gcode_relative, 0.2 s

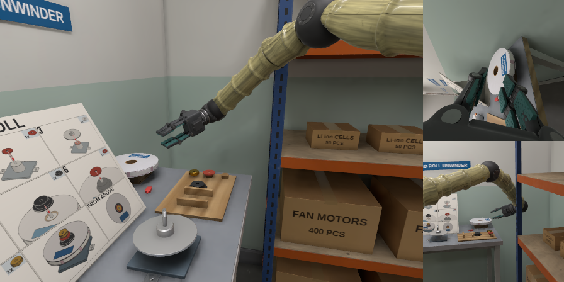R 981 -276 111, 17 93 -33, -5 -33 -94, 35. Base. Camera 275 220 347, 67 -69 -28, -72 -70 0

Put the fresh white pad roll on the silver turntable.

G91 G1 X-1.1 Y1.8 Z-7.0 A1.9 B-0.4 C0.0 S34.6
